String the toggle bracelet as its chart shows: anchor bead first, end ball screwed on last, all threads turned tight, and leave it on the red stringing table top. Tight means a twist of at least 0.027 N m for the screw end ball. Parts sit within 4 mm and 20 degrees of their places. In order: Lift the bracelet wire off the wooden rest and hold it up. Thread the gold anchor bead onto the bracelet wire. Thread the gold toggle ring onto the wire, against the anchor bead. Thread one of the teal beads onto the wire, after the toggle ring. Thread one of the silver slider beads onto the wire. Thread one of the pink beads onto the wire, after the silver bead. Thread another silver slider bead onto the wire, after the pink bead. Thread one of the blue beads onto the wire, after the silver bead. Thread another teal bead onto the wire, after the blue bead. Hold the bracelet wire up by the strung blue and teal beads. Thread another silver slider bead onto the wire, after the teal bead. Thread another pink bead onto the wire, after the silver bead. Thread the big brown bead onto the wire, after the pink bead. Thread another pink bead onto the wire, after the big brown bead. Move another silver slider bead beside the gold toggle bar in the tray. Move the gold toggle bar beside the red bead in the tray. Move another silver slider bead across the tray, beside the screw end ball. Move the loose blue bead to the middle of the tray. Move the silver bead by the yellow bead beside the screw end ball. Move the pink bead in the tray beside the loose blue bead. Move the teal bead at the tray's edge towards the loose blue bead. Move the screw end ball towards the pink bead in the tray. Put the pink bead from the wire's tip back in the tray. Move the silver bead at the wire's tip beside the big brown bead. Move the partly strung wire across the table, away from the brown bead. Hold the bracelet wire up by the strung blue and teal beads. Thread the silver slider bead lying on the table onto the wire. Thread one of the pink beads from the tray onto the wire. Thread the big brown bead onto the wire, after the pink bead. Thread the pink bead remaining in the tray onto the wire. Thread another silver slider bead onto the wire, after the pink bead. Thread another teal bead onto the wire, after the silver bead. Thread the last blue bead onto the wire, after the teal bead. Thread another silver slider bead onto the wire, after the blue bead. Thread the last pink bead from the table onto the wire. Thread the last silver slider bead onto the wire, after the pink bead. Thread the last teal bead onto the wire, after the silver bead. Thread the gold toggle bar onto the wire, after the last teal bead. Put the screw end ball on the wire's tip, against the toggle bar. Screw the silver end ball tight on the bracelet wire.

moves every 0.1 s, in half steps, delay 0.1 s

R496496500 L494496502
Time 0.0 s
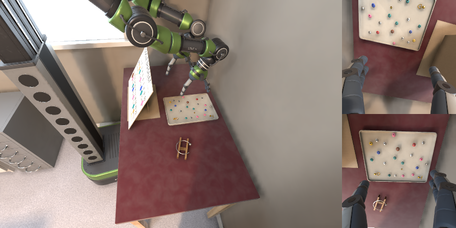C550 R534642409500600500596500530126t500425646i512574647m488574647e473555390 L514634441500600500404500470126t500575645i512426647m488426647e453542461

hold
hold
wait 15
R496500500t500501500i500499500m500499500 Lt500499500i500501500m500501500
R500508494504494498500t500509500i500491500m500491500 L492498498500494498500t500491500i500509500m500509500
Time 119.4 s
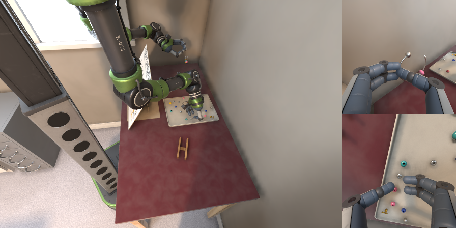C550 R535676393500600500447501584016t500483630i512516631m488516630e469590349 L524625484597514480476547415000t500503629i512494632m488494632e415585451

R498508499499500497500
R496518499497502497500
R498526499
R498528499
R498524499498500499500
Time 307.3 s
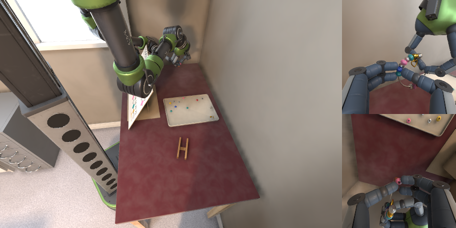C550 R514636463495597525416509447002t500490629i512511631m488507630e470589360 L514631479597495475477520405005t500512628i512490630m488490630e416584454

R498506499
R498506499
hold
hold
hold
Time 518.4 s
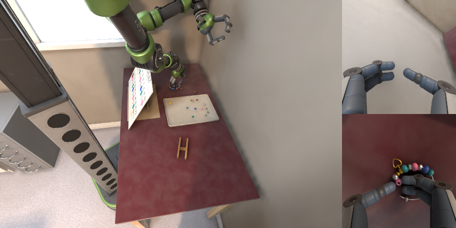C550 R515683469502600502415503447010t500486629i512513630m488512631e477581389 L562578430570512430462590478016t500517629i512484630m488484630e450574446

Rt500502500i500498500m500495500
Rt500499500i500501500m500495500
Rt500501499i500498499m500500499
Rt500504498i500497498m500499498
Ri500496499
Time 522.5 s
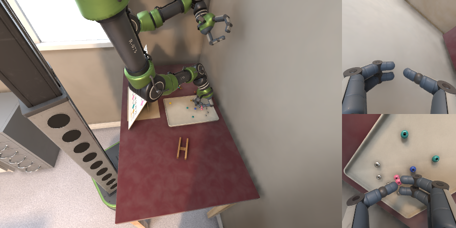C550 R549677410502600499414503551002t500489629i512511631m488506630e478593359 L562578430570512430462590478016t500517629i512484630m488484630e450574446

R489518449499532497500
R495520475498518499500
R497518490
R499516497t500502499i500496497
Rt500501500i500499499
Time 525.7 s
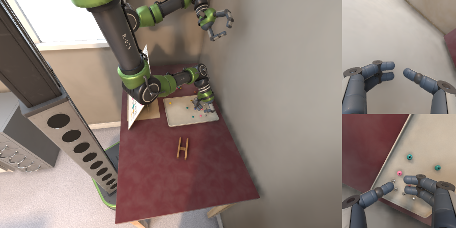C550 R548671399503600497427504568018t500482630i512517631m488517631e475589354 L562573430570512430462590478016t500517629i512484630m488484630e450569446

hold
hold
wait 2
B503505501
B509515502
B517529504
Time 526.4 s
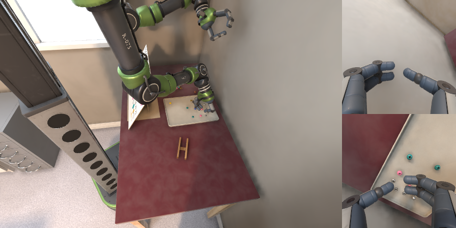C550 R548670399503600497426504568018t500482630i512517631m488517631e475589354 L562572430570513430462590478016t500517629i512484630m488484630e450569446

B524541506
B528549508
B530552509
B528549508
B523540506
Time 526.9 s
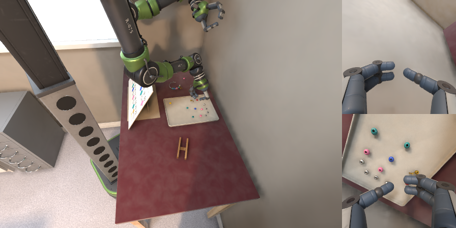C550 R543671427503600497425504566018t500482630i512517631m488517631e472588379 L557573458572512431463590477016t500517629i512484630m488484630e444569471

R498498488 B516528504
B508514503
hold
hold
hold
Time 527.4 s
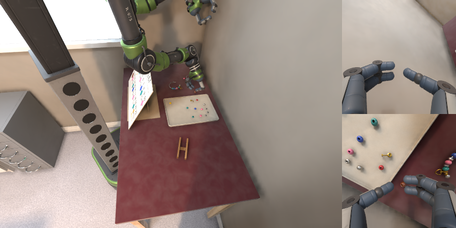C550 R540670442503600497424504565018t500482630i512517631m488517631e469589394 L553572474573512432463590476016t500517629i512484630m488484630e440569485

hold
hold
hold
hold
hold
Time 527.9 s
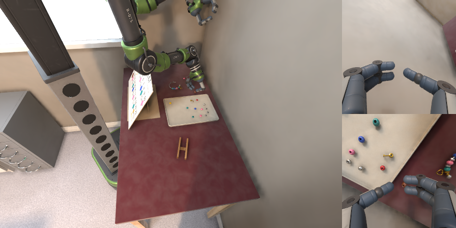C550 R540671442503600497424504565018t500482630i512517631m488517631e470589394 L554572474573512432463590476016t500517629i512484630m488484630e441569485

hold
hold
L498498499
hold
hold
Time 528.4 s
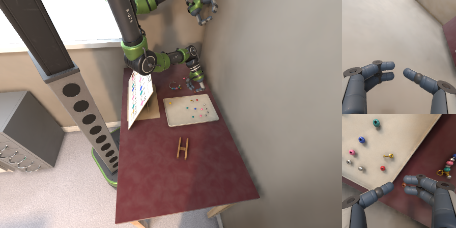C550 R540670442503600497424504565018t500482630i512517631m488517631e470589394 L554572473573512432463590477016t500517629i512484630m488484630e441569485

R497498501500514500500t500501500i500499500m500499500
R497496501500528500500
R495496502500548500500
R493498506498562499500
R489502511498574499500
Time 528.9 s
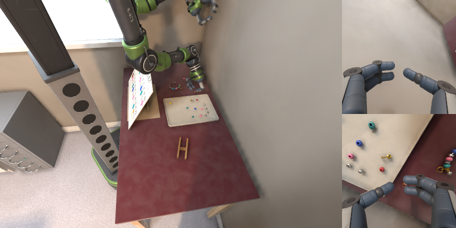C550 R540670442503600497432504573017t500483629i512516630m488516631e471588396 L554572473573512432463590476016t500517629i512484630m488484630e441569485

R485506515498578499500
R479512519498580499500
R472516525498580499500
R464522530498580499500
R455526536500580500500
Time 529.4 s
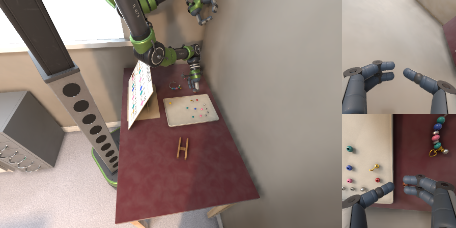C550 R537672445502600496475505597016t500483629i512516630m488516631e479585405 L554572473573512433463590476016t500517629i512484630m488484630e441569485

R446530541500582500500
R438534546501582498500
R428534548501582498500
R417532550501580498500
R407524548501582498500
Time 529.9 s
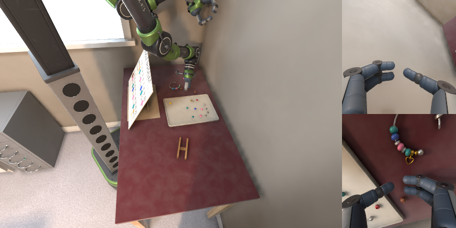C550 R528679453500600495528504596016t500483629i512516630m488516631e485579415 L554572473573512433463590476016t500517629i512484630m488484630e441569485

R397512546503582499500
R391494537505582498500
R389476528507578499500
R408468514507566499500
R432468502506552500500
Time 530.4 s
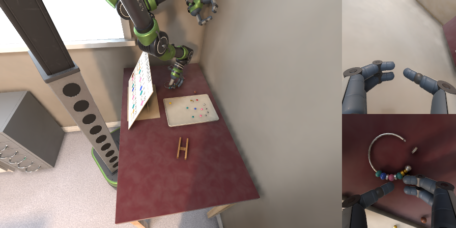C550 R509681462500600496573502568016t500483629i512516630m488516631e480582414 L554572473573512432463590476016t500517629i512484630m488484630e441569485

R460476497506534500500
R480486496
hold
hold
hold
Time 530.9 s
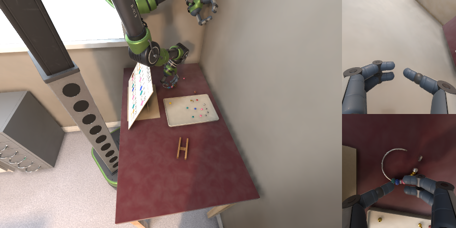C550 R501677462500600500587500549016t500483629i512516630m488516631e473586404 L554572473573512432463590476016t500517629i512484630m488484630e441569485

hold
hold
R499496502500506500500
R501496507500516500500
R508494523500526500500
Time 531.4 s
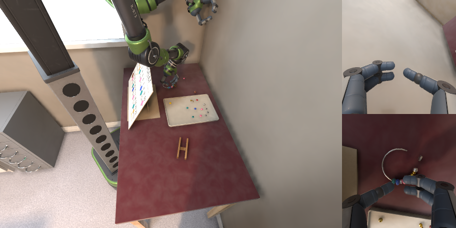C550 R500676462500600500588500548016t500483629i512516630m488516631e472586404 L554572473573512432463590476016t500517629i512484630m488484630e441569485

R513494538500536500500
R519494553500542500500
R520496562500544500500
R522498563500546500500
R519502558502544501500
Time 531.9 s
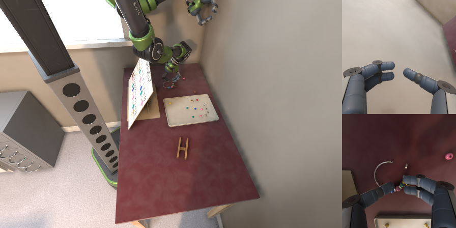C550 R503676469500600500596500528016t500483629i512516630m488516631e476584409 L554572473573512432463590476016t500517629i512484630m488484630e441569485

R514502540503538499500
R509502525503530499500
hold
hold
R498500499500504500500
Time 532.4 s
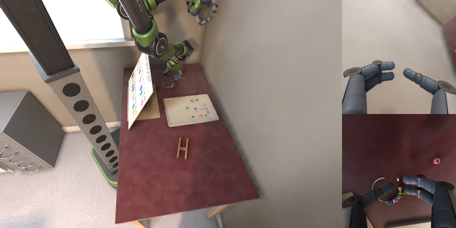C550 R506676477500600500600500504016t500483629i512516630m488516631e480581414 L554572473573512432463590476016t500517629i512484630m488484630e441569485

R498500499
hold
hold
R496508498
R497518497
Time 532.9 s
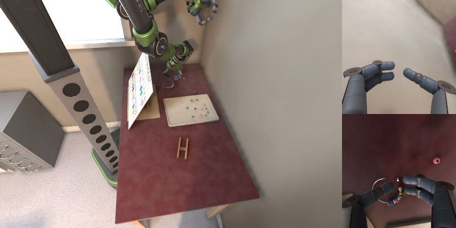C550 R506677477500600500600500503016t500483629i512516630m488516631e480581414 L554572473573512432463590476016t500517629i512484630m488484630e441569485

R497522497
R499520497
R503512499
R504506500
R504502500
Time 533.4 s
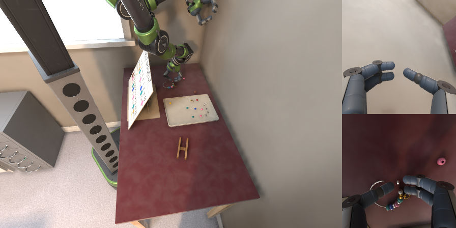C550 R506680477500600500600500503016t500483629i512516630m488516631e482580416 L554572473573512432463590476016t500517629i512484630m488484630e441569485

R504498500
R504498500
R504496500
R503494499
R500490500
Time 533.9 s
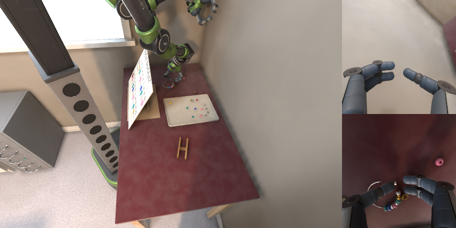C550 R507681477500600500600500503016t500483629i512516630m488516631e483579417 L554572473573512432463590476016t500517629i512484630m488484630e441569485

R498490499
hold
R496496498
hold
hold
hold
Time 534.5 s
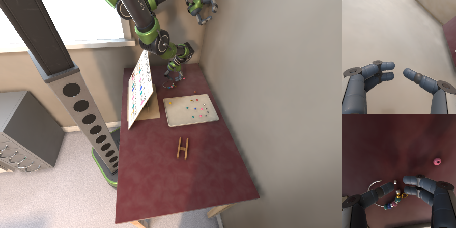C550 R507679477500600500600500503016t500483629i512516630m488516631e482580417 L554572473573512432463590476016t500517629i512484630m488484630e441569485

R493502497
R488506497
R488510497
R490514498501500498500
R496512498
R503508499
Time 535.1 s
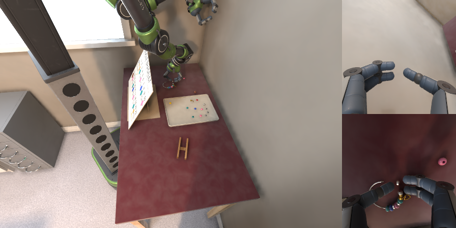C550 R506681477500600500600500503016t500483629i512516630m488516631e482580417 L554572473573512432463590476016t500517629i512484630m488484630e441569485

R507502499
R509498499
R509498499
hold
R503496499
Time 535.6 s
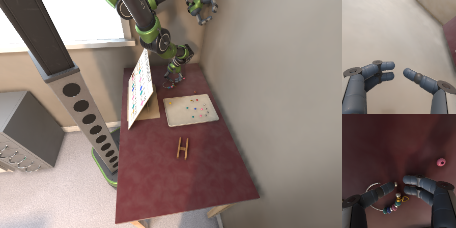C550 R508682477501600500600499503016t500483629i512516630m488516631e483579418 L554572473573512432463590476016t500517629i512484630m488484630e441569485

R501492498
R498484499
R494478498
R494480500
hold
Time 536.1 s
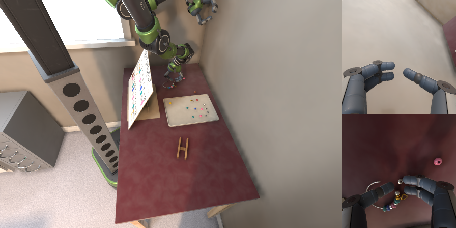C550 R508680477501600500600499503016t500483629i512516630m488516631e483579417 L554572473573512432463590476016t500517629i512484630m488484630e441569485

hold
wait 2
R500502494500506504500
R503506488501510509500
R505514489
R504518491500506506500
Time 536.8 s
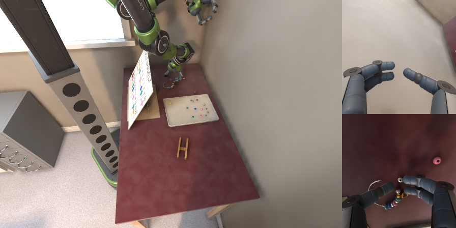C550 R508680477499600500600501501016t500483629i512516630m488516631e482580416 L554572473573512432463590476016t500517629i512484630m488484630e441569485

R502518496
R499516497
hold
hold
hold
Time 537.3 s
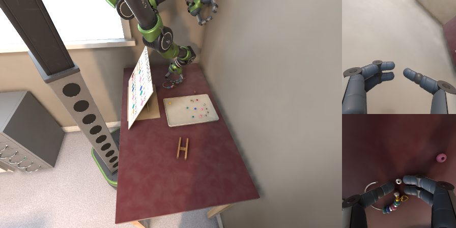C550 R508683476496600500600504499016t500483629i512516630m488516631e486577419 L554572473573512432463590476016t500517629i512484630m488484630e441569485

Rt500504500i500496500m500496500
Rt500505500i500495500m500495500
Ri500495500m500495500
Rt500504500i500495500m500495500
Rt500504501i500495500m500495500
